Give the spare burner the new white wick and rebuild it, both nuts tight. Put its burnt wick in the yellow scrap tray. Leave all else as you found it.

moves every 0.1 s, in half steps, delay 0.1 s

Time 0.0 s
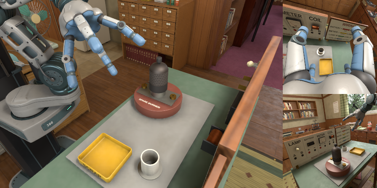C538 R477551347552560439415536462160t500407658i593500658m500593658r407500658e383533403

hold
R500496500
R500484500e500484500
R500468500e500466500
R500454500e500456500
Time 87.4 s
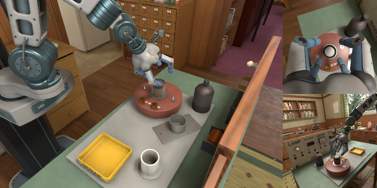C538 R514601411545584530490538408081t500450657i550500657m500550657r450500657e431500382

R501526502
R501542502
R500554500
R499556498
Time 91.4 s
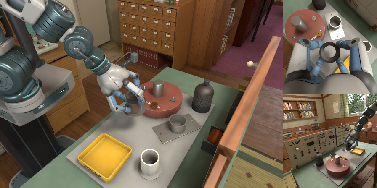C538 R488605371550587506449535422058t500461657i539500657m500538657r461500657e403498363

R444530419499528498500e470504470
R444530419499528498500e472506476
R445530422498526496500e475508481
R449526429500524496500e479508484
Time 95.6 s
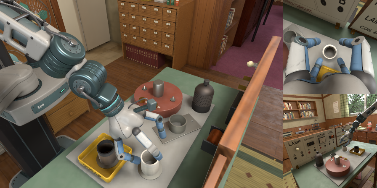C538 R502613330553584487426538445082t500449658i550500657m500550657r450500658e413511349

hold
hold
R500514500
R498528501502500499500
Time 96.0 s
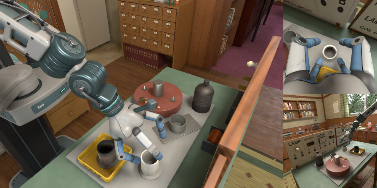C538 R502613330553584487426538445082t500449658i550500657m500550657r450500658e413511349

R498544501
R497554499
R500556500e524534495
R500550500t500505500i496500501m500495501r506500500e521530496
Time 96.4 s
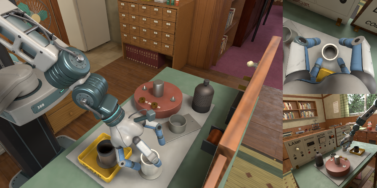C538 R502623330553584488426539445082t500449658i550500657m500550657r450500658e418515348

R497538499
R500526500t500505500i495500500m500495500r506500500
R500512500m500497499r504500499
Rt500506499i491500498m500491498r509500498
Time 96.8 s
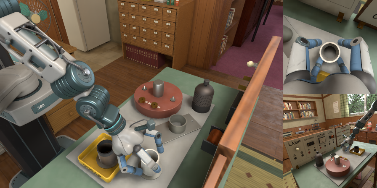C538 R502630330553584488426539445072t500455658i545500658m500545658r456500658e422520347

R500500500t500502499i497500499m500497499r503500499
Rt500505500i496500500m500496500r504500500
Ri502500501m500497501r499500501
Rt500504501
Rt500501500i498500500m500499500r502500500
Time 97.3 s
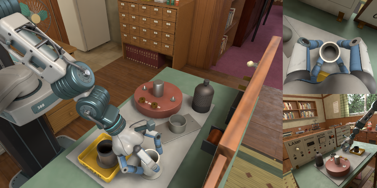C538 R502630330553584488426539445061t500460658i542500657m500540657r459500657e422520347

Rt500504498i493500498m500495498r507500498
Rt500507497i488500497m500490497r512500497
Rt500508497i488500496m500488496r512500496
Rt500507498i489500497
Rr511500497
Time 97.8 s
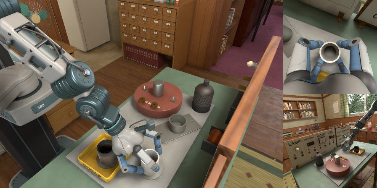C538 R502630330553584488426539445058t500461657i540500657m500538657r462500657e422520347

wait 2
R501488506500498500500
R502474517500496500500
R507466541499488503500
R511462566500480504500
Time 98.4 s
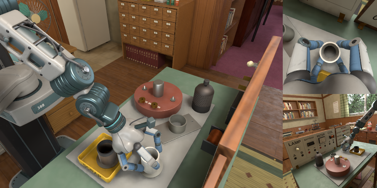C538 R502628332553584488427539444058t500461657i540500657m500538657r462500657e421519348

R515458584500474504500
R515456593500472504500
R514456596500472504500
R516454595500472504500
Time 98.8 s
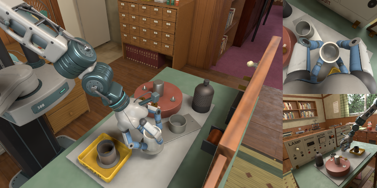C538 R505619349552585497437536432058t500461657i540500657m500538657r462500657e419514353

R516454595501472502500
R516454595503472501500
R516456595502470499500
R516454595502470499500e501494520
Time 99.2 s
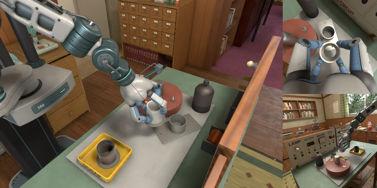C538 R508609370550586508452536420058t500461657i540500657m500538657r462500657e418510359

R516454595502472499500e504498522
R516454595501472497500e506500521
R515456593503472496500
R515458593503472496500
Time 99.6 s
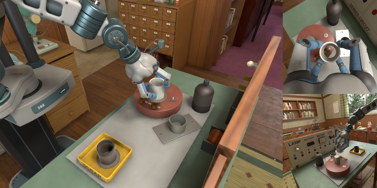C538 R511599390548586519470537412058t500461657i540500657m500538657r462500657e419509363

R513472585502474495500
R512492572502478495500
R506514544501486497500
R504524518
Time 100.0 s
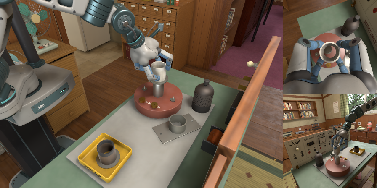C538 R514594409546584529489538408058t500461657i540500657m500538657r462500657e423509368

R501520502
R499506498502500499500
R499500498
hold
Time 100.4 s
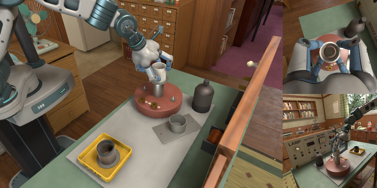C538 R514597411545584531491539408058t500461657i540500657m500538657r462500657e425510369

hold
R501514502499500503500
R501528502497500504500
R501542502497500504500
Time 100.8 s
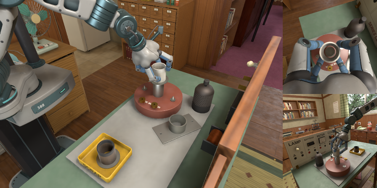C538 R514598411545584531491539408058t500461657i540500657m500538657r462500657e425511369

R500548500
R499552498
R499550498i490501498m499488496r511501497
R498544501
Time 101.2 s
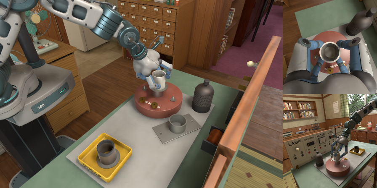C538 R514608411543585530490537408058t500461657i540500657m500538657r462500657e430514371

R500538500
R500530500
R500520500
R498510501
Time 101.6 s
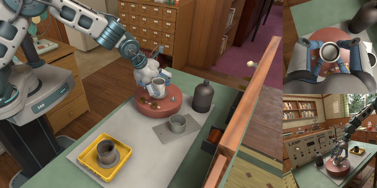C538 R515617411543585530490537408058t500461657i540500657m500538657r462500657e433517372

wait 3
Rt500503500i495501499m500494499r505501499
R500500500t500500501i499500500m500501500r499500500
Rt500498500i502500500m500502500r498500500
R500498500t500496500i504500500m500504500r496500500
R500482500t500491499i509500500m500509500r491500500
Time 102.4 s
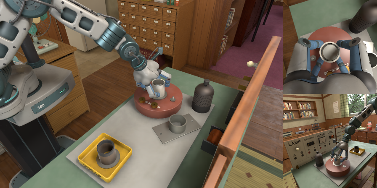C538 R514618412544585530490537408061t500460657i541500657m500540657r460500657e434517372

R502462499t500492500
R500434500i505500500e469480491
R501414497498498501500
R506408486491486500500
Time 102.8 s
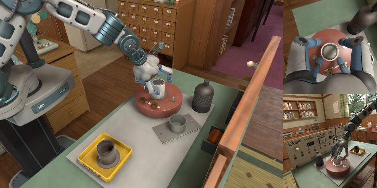C538 R514610412543585530490537408078t500451657i549500657m500548657r452500657e430515371

R516426470479470502500t500495500i505500500m500506500r494500500
R529478445464448504500
R538528428456430506500t500496500
R543558416453420510500i502500500
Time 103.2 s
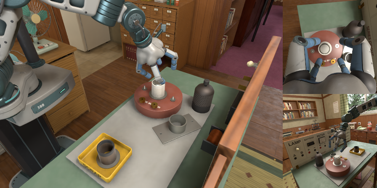C538 R517596405536590525511523403086t500447657i552500657m500552657r448500657e430512368

R542562414455414513500
R539562418461414515500
R539560422468418516500e580566500
R533552432475428517500e570568501
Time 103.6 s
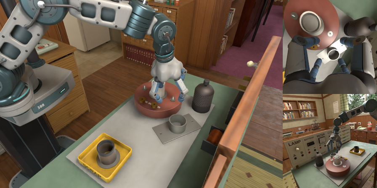C538 R525609386516598512566498425089t500446657i554500657m500554657r446500657e448522367

R526542445481442516500e556554505
R518530464487460511500
R512520479492474506500
R505508488495488503500
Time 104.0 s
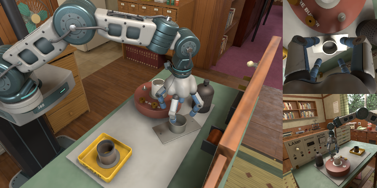C538 R531618374501600502592500461089t500446657i554500657m500554657r446500657e460534368

hold
hold
R501500502500500500500
hold
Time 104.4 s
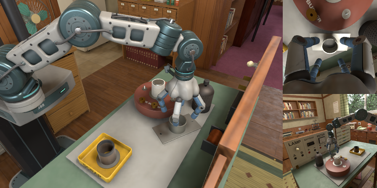C538 R531619373500600500594500466089t500446657i554500657m500554657r446500657e462535368

hold
hold
R500516500
R502534499
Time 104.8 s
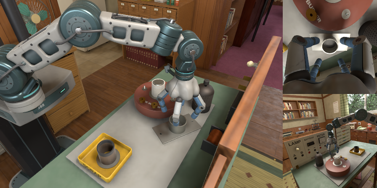C538 R531619373500600500594500466089t500446657i554500657m500554657r446500657e462535368

R501550497
R499554498t500505500i495500500m500495500r505500500
R498546501
R500530500t500505500i495500500r505500500
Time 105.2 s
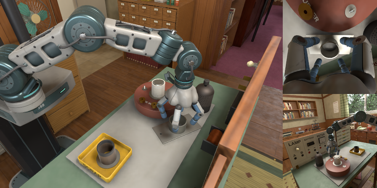C538 R531629372499600500594501466087t500447657i553500657m500553657r446500657e464539368

R500516500t500501500i498500500r502500500
Rt500506499i490500499m500490499r510500499
Rt500503500i496500500m500496500r504500500
Rt500508499i489500498m500489498r511500498
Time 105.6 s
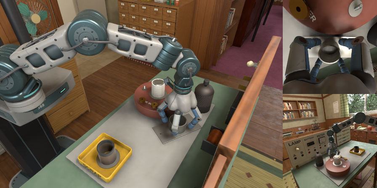C538 R532633372500600500594500466076t500452657i547500657m500548657r452500657e465541369

Rt500504501i496500501m500497501r504500501
Rt500504501i497500501m500497501r499500501
Rt500501500i496500500m500497500r504500500
Rt500507498i487500496m500487497r514500496
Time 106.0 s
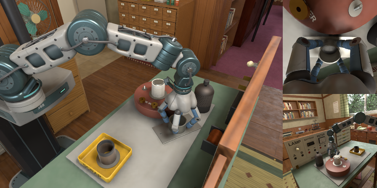C538 R531633372500600500594500466066t500458658i542500658m500542657r457500658e465541369

Rt500513495i479500492m500479493r523500492
Rt500514496i477500492m500478493r524500492
Rt500513496i478500492r523500492
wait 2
R500484500
R500464500
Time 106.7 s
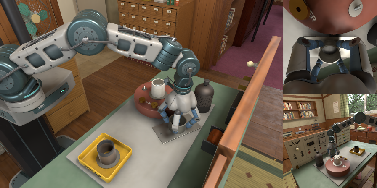C538 R531633372500600500594500466062t500459657i540500657m500540657r459500657e465541369

R500438500
R500420500e483472497
R498408505500494500500
R495404512500482500500
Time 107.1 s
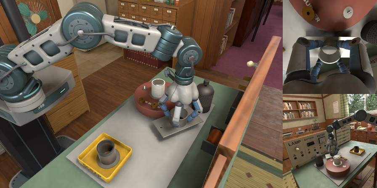C538 R531622372500600500594500466062t500459657i540500657m500540657r459500657e462536368

R490410525500462500500
R486424538500442500500
R478450554500420500500
R474474564498404501500
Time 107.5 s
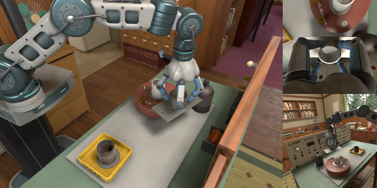C538 R529603377500600500600500492062t500459657i540500657m500540657r459500657e458528370

R471488568498396501500e478490527
R472492570500394500500e483496524
R471494568500394500500
R471494568500396500500
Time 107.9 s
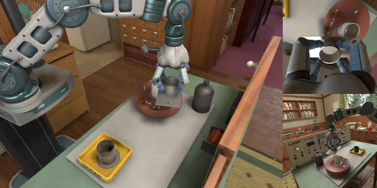C538 R524599392500600500578500562062t500459657i540500657m500540657r459500657e454525376

R473494567498400501500
R475494562498406501500
R477496552501420502500
R482500540501438502500
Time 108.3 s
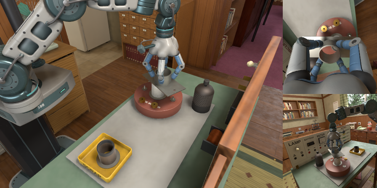C538 R518598406500600500515500599062t500459657i540500657m500540657r459500657e450523382

R489512523500462500500e496510509
R495522512500482500500m499478492r523501492
R499516503500494500500
hold
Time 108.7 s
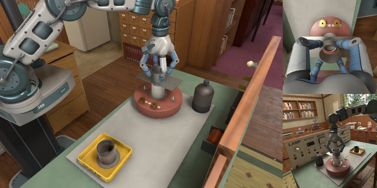C538 R515600412500600500483500598062t500459657i540500657m500540657r459500657e450524384

hold
hold
hold
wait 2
R488504499505500484500
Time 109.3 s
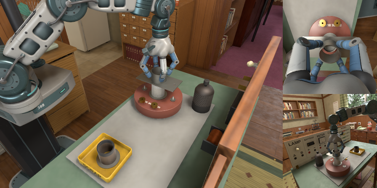C538 R515601412500600500482500598062t500459657i540500657m500540657r459500657e450524384

R479512497507498470500
R480512496506498472500
R496514500504500485500
R510512502500500500500
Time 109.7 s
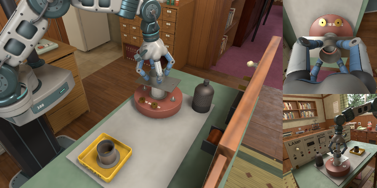C538 R512603412515599504481499598062t500459657i540500657m500540657r459500657e440520381

R512506501498500510500
R514506502496500520500
R513514504496500527500
R507522501496500520500
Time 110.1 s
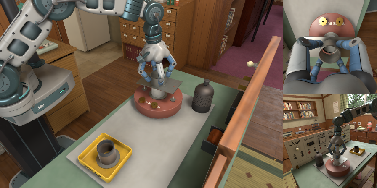C538 R515605412509600503481499598062t500459657i540500657m500540657r459500657e445523382

R499530498i479501492m499478492r523501492
R496538497i479501492m499478492r523501492
R496544497500500500500i479501492m499478492r523501492
R499538498i479501492m499478492r523501492
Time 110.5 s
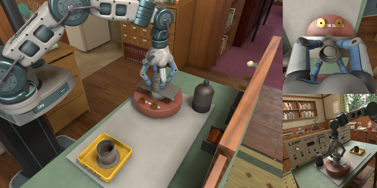C538 R515612412500600501481499598062t500459657i540500657m500540657r459500657e451527384

R499526498t500512497i479501493m499478492r523501492
R499520498i479501493m499478492r523501492
R500518500i479501493m499478492r523501492
R500512500i479501492m499479492r523501492
